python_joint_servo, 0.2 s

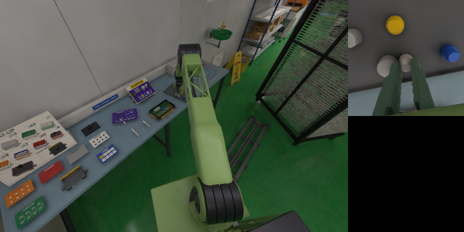R joints 12 70 70 0 40 41, 1037 -206 20, 1 0 -100, -80 -60 -1, 17. Torso joints 816. Base. Camera 14 171 934, 63 -20 -75, -30 -95 0
arm.servo_j([0.209, 1.228, 1.214, 0.005, 0.691, 0.709])
arm.gripper.move(0.017)
torso.move(0.816)
base.move(0.000, 0.000, 0.000)

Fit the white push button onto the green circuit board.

arm.servo_j([0.209, 1.217, 1.222, 0.001, 0.698, 0.712])
arm.gripper.move(0.012)
